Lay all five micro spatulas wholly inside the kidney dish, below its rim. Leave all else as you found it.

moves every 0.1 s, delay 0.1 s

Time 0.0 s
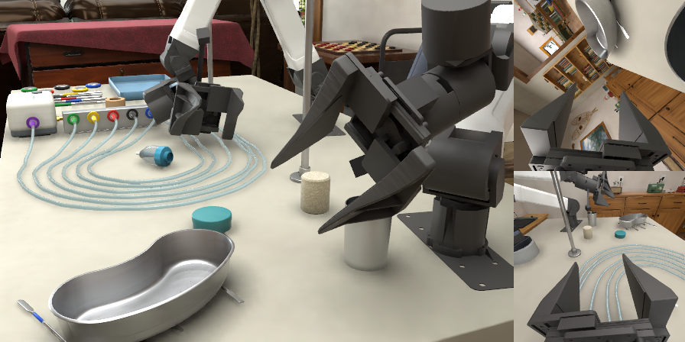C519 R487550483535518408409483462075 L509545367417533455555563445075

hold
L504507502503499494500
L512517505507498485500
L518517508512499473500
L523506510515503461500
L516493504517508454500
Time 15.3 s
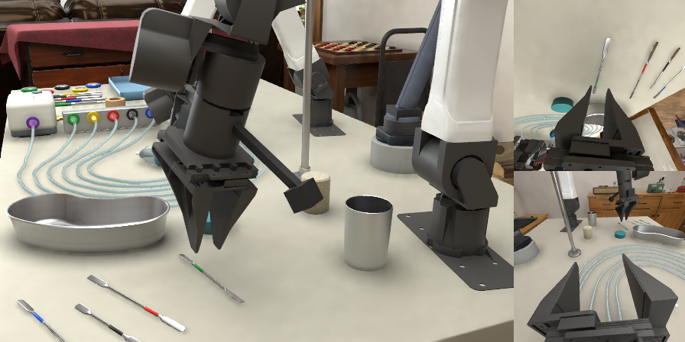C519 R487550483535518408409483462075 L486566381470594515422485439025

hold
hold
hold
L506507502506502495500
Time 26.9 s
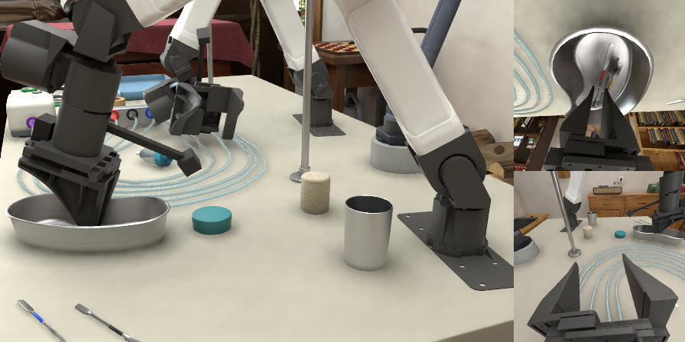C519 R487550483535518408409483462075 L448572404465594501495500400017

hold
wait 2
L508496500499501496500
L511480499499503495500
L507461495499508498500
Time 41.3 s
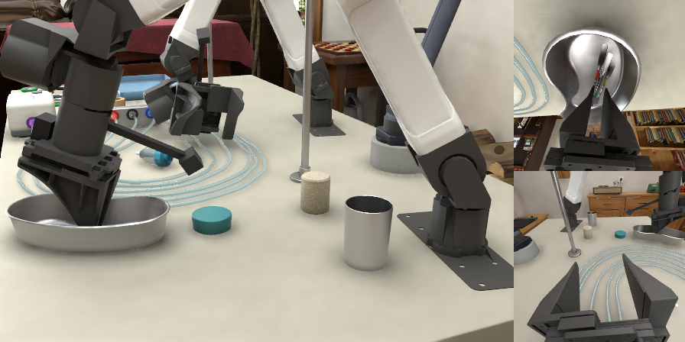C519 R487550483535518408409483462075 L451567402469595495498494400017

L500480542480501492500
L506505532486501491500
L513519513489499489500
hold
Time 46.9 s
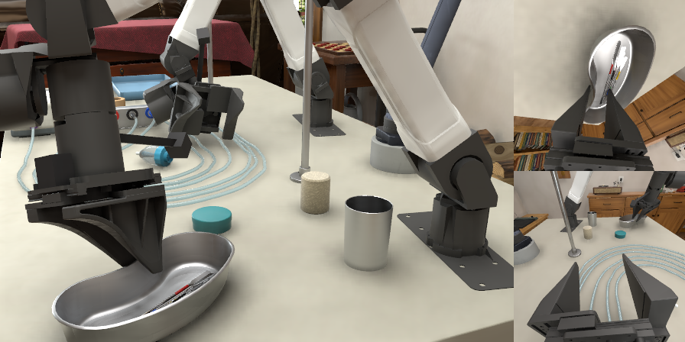C519 R487550483535518408409483462075 L472563370514594468579470447043

L462424502511505535500
L479439502516505541500
L504457501519503540500
L526479502517502529500
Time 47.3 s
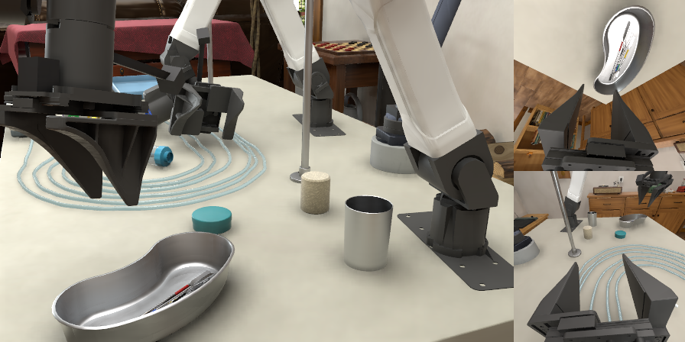C519 R487550483535518408409483462075 L467544369483596477583501444050

L531496506513502517500
L516502508
L502502506505503507500
hold
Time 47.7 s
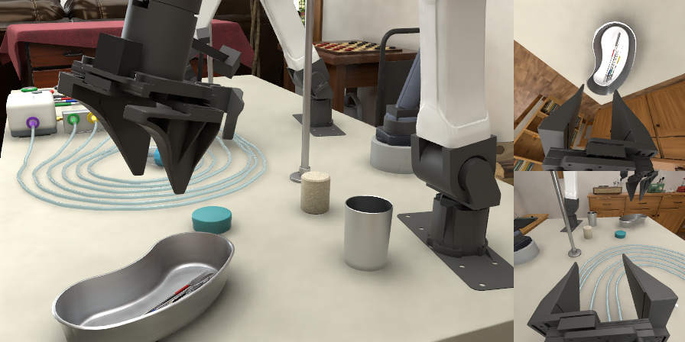C519 R487550483535518408409483462075 L476544371473595487582516446050

hold
L497496501
hold
hold
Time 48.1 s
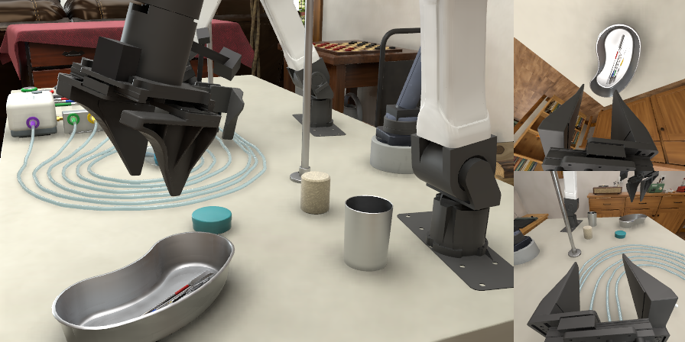C519 R487550483535518408409483462075 L475544371471595488582518445050

hold
hold
hold
hold
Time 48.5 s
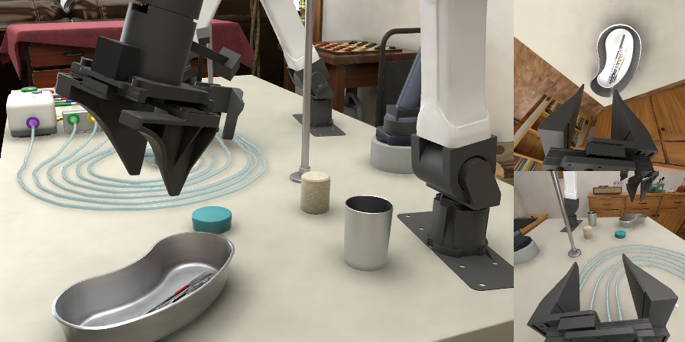C519 R487550483535518408409483462075 L475544371470595488582519445050

hold
hold
hold
hold
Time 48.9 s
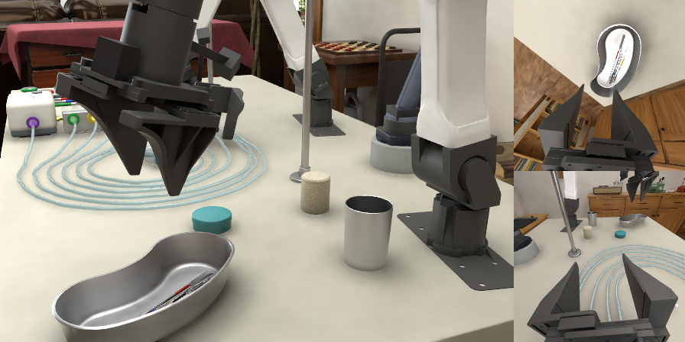C519 R487550483535518408409483462075 L475544371470595488582519445050

done
